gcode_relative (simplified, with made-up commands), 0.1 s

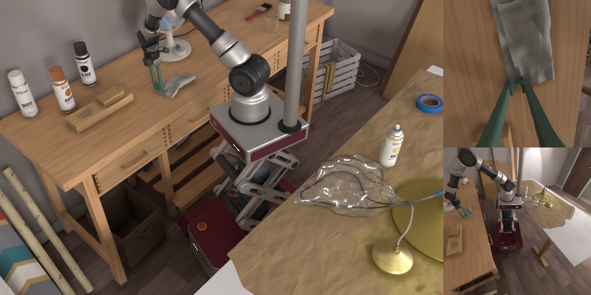R 230 -472 879, -2 6 -100, -39 92 7, 13. Camera 789 1157 2111, -34 -64 -69, -87 50 -3

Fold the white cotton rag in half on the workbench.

G91 G1 X0.0 Y0.0 Z-0.6 A0.0 B0.0 C0.0 S6.0
